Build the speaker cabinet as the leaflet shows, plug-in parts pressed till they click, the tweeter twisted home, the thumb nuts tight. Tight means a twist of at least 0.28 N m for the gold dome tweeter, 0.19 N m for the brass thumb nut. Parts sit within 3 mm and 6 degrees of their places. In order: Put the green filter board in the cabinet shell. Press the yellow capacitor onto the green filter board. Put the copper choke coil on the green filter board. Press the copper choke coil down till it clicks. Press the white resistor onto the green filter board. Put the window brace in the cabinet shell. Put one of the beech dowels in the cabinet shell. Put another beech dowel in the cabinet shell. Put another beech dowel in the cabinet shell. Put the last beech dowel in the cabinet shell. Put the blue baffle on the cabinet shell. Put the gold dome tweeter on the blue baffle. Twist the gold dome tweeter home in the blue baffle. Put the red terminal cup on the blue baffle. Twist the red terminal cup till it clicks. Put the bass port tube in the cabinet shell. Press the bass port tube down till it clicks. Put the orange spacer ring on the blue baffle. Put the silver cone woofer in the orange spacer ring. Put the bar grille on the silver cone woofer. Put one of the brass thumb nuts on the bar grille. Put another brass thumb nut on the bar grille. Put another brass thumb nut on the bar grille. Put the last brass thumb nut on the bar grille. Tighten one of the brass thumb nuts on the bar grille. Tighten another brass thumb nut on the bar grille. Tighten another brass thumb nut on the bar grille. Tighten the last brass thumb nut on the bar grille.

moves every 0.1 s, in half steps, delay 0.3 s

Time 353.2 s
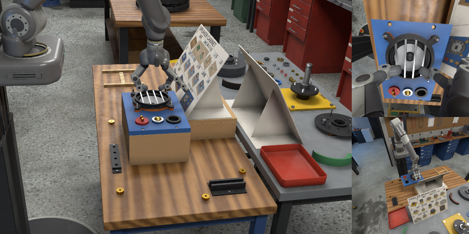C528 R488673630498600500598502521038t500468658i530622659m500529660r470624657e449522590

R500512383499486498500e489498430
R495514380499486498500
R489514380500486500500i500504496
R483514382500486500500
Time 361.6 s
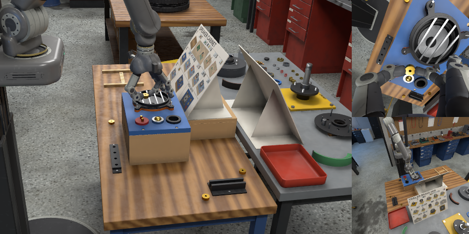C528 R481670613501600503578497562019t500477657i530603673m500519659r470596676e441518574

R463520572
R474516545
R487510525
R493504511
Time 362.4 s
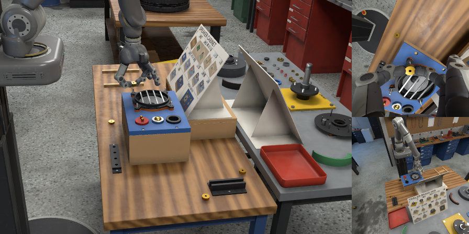C528 R467674645501600505577496564019t500477657i530603673m500519659r470596676e445520596

hold
hold
hold
R499508498
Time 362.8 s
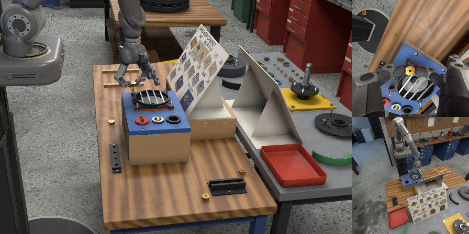C528 R467675645501600505576496565019t500477657i530603673m500519659r470596676e445520597

R499516498499500498500e509508508
R501518498
R502516499
R500514500
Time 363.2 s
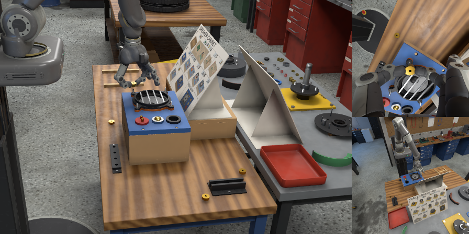C528 R467675645501600505576496565019t500477657i530603673m500519659r470596676e445520597

R500512500
hold
R500502500t500506498i500505497m500489495r500499500
hold
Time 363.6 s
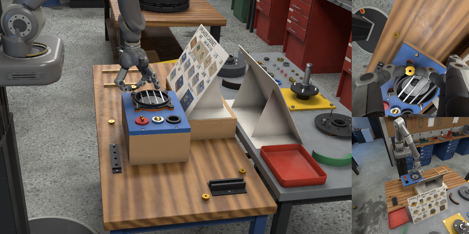C528 R467679645502600504576496565019t500477657i530603673m500519659r470596676e447522599

hold
hold
hold
hold
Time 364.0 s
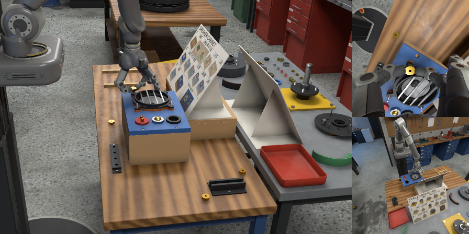C528 R467680645502600504576496565019t500477657i530605672m500519659r470595676e448523600

Rt500503499m500494498
Rt500499500m500499500
Rt500498500m500501500
R499496498t500497500m500503500
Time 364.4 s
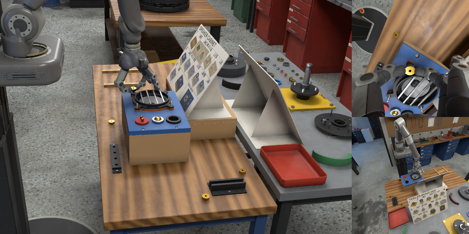C528 R467680645502600504576496565019t500477657i530608671m500519659r470595676e448523600

R499484498t500496499m500504499
R500474500
R500474500t500498500i500506496m500503500r500511494
R500480500i500511492r500517491
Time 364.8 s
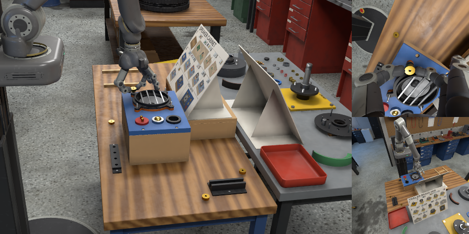C528 R467680645502600504576496565023t500475658i530608671m500521660r470595676e448523600

R500488500r500517491
R500494500i500506496m500501501r500516490
Ri500505495r500514489
Ri500506495r500511491
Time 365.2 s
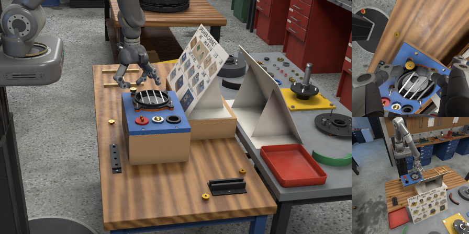C528 R467675645502600504576496565029t500472657i530612668m500524659r470603672e445520597

Ri500507494
hold
hold
R508498485500504500500t500497500i500502498m500503500r500501499
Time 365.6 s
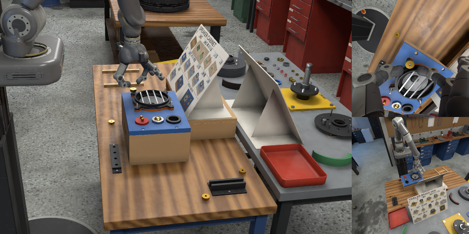C528 R467674645502600504576496565030t500472658i530620661m500525660r470621660e444519596

R519498467500508500500
R538500438500514500500t500498500m500503500
R553502413500520500500i500504496
R561502398500526500500
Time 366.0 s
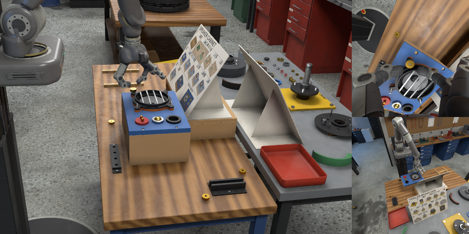C528 R468674643502600504577496564031t500472658i530622660m500526660r470624658e444519595

R564502393500526500500
R565506390498526501500e509512434
R567508390498526501500e512518436
R567512392498526501500e512520442
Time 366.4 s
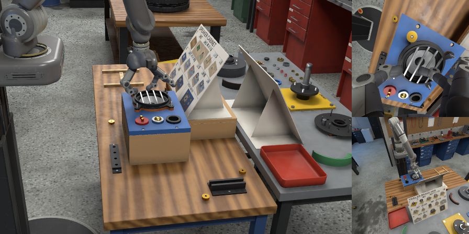C528 R477674629502600504584496554035t500470657i530622659m500528660r470625657e445519585

R566516392498526499500e513524446
R564522393498526499500
R564526393499526498500
R563536397499526498500
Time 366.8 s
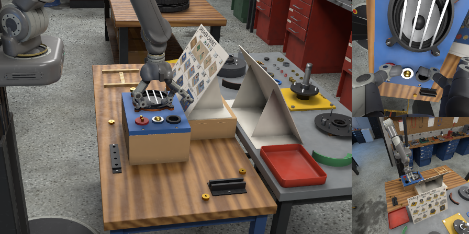C528 R494676601502600503594497534036t500469657i530622659m500528660r470625657e447523570

R562546400498524501500
R560556402498522501500
R559562405498522499500
R557564405499522498500
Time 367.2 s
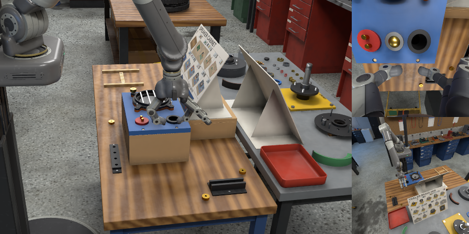C528 R508682578503600502599497514036t500469657i530622659m500528660r470625657e452532558

R557562405499522498500e528578454
R558562407498522499500e525582459
R556562410498522499500
R548554423499520496500
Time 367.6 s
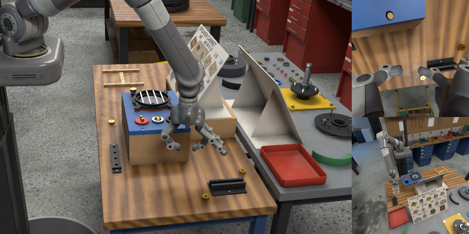C528 R521696556502600501600498497036t500469657i530622659m500528660r470625657e460547548

R540544438499516496500
R527528458498510499500
R514514479
R508506493499502498500
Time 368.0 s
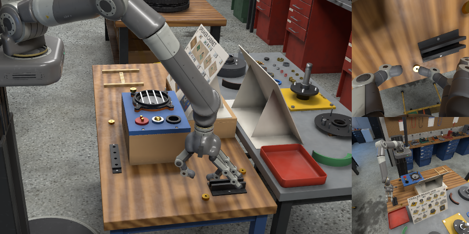C528 R533709536502600500598498480036t500469657i530622659m500528660r470625657e465566539

R503502497
R503500497
R502500499
hold
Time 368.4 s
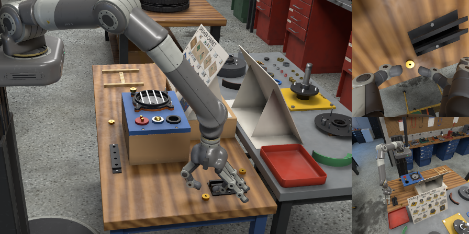C528 R537713530502600500597498475036t500469657i530622659m500528660r470625657e466573538

hold
R500500500
hold
hold
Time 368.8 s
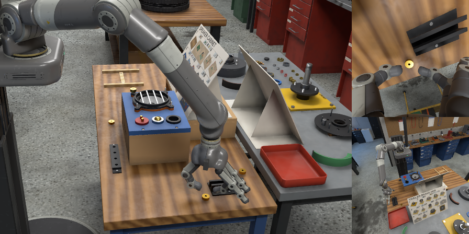C528 R537714530502600500597498475036t500469657i530622659m500528660r470625657e466573538

hold
R500510500
R498520501
R498530501
R500532500
R500524500
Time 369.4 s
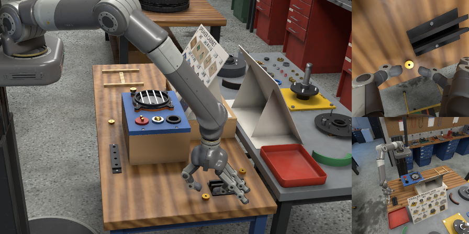C528 R537715530502600500597498475036t500469657i530622659m500528660r470625657e467574538

R500514500
hold
R498502501
hold
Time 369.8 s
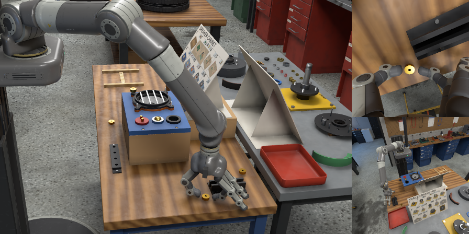C528 R537721530502600500597498475036t500469657i530622659m500528660r470625657e468579538

hold
R500500500
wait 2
Rt500506501i500503498m500495500
hold
Rt500505500m500495500
Rt500503500m500495500
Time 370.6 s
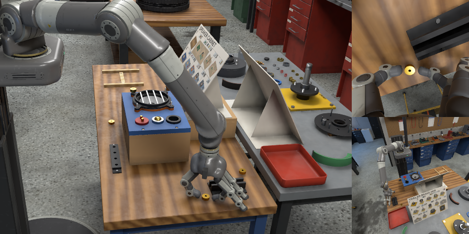C528 R537721530502600500597498475036t500470657i530622659m500528660r470625657e468580538

Rt500502500m500495500
Rt500502500m500495500
Rt500499499m500499499
Rt500501498i500498502m500496497r500498502
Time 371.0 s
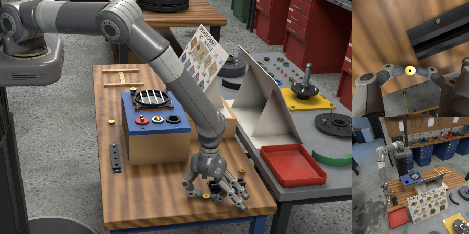C528 R537722530502600500597498475024t500475658i530624657m500522660r470625657e468580538

Rt500504497i500493506m500492495r500493506
Rt500507497m500489495
R500496500i500492506r500492506
R500488500t500507497i500492506m500490496r500492506
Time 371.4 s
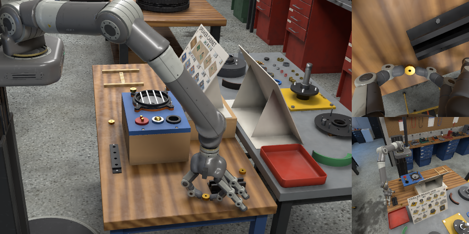C528 R537722530502600500597498475022t500475658i530624658m500520659r470624658e468580538

R500484500i500492506r500492506
R500486500t500507497i500492505m500490496r500492505
R500490500i500492505r500492505
R500494500i500492505r500492505
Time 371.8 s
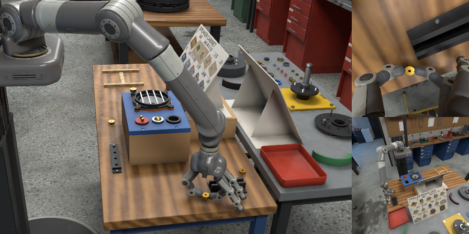C528 R537721530502600500597498475020t500476657i530615664m500519659r470615664e468579538

R500496500i500492505r500492505
Ri500492505r500492505
hold
hold
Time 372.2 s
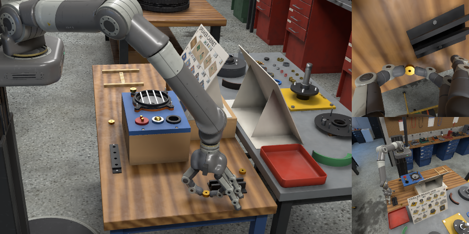C528 R537718530503600500597498475019t500476657i530605671m500519659r470605671e467577538

hold
hold
R500490500
R500476500
R500462500
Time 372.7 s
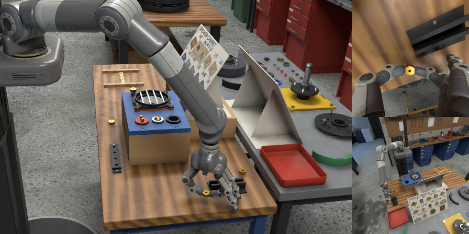C528 R537718530502600500597498475019t500476657i530598675m500519659r470598675e467577538

R498456501
R500464500
R500478500
R500490500
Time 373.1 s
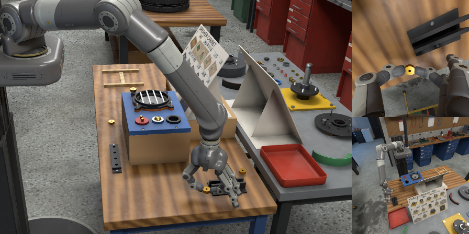C528 R537713530503600500597497475019t500476657i530598676m500519659r470598676e466573538

R500496500
hold
hold
B499500500
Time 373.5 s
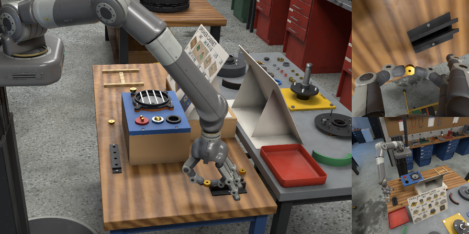C528 R537708530503600500597497475019t500476657i530598676m500519659r470598676e465569538

B490500499
B477500499
B466500499
R496496499499500498500 B466500500
B476500500
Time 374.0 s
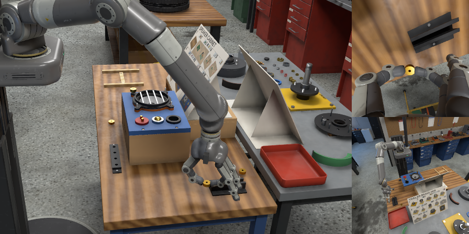C528 R536708530502600500597498475019t500476657i530598676m500519659r470598676e464569538

R504502501
hold
hold
hold
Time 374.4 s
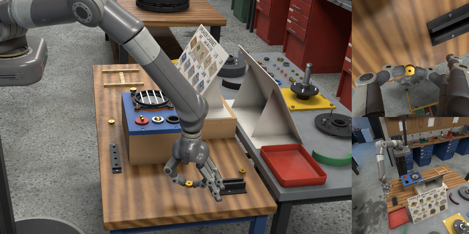C528 R521707527503600500597497475019t500476657i530598676m500519659r470598676e450569536

hold
hold
hold
hold
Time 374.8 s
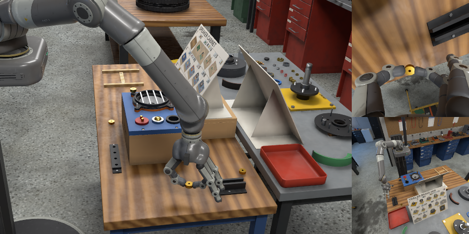C528 R522708527503600500597497475019t500476657i530598676m500519659r470598676e451569536

R493488511500490500500
R487476525500478500500
R474456545500462500500
R463438565501446502500
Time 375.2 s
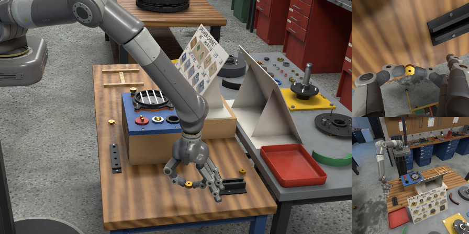C528 R522708527503600500597497475019t500476657i530598676m500519659r470598676e450569536

R457426578501436502500
R452422583501432502500
R450422584501428502500
R449426587499426504500
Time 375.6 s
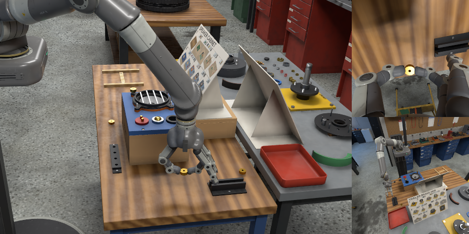C528 R518701534503600500600497497019t500476657i530598676m500519659r470598676e447557537

R447436593499422504500e465446517
R445448600501418504500
R441460602499414504500
R440470606499410502500
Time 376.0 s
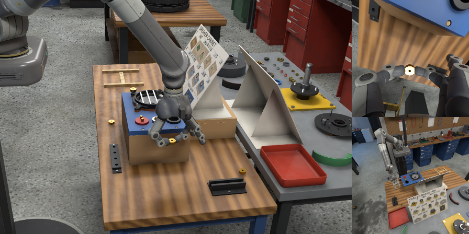C528 R506682555502600501584498555019t500476657i530598676m500519659r470598676e438540542

R441478610499410502500
R440484606499410502500
R438492607499410502500e504492526
R442500603501414502500e513498528
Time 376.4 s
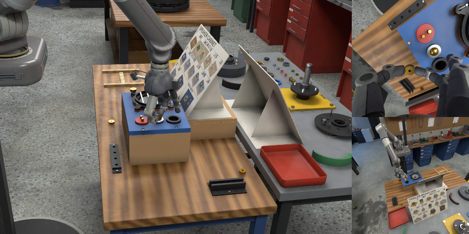C528 R493672578500600500532500595019t500476657i530598676m500519659r470598676e432531548

R450512588501426502500e522506531
R461520570500442500500e525512528
R476518545500464500500
R486510523501482502500
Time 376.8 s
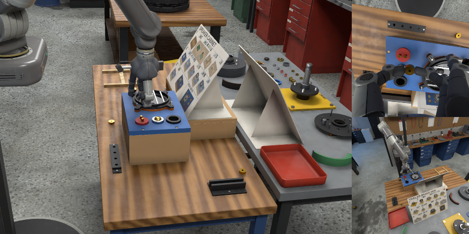C528 R480670601499600498464501593019t500476657i530598676m500519659r470598676e433528555

R492506509501492502500
R497504505500496500500
hold
hold
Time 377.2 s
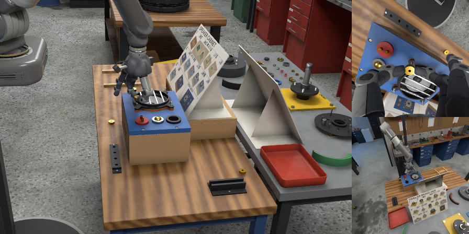C528 R473674612499600498437501578019t500476657i530598676m500519659r470598676e437530560

hold
hold
hold
R500508500
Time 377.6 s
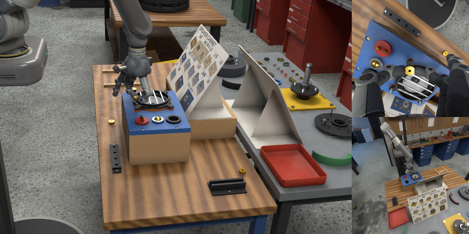C528 R473674613499600497435502576019t500476657i530598676m500519659r470598676e438530561

R500516500
R502518499
R500516500502500499500
R498512501
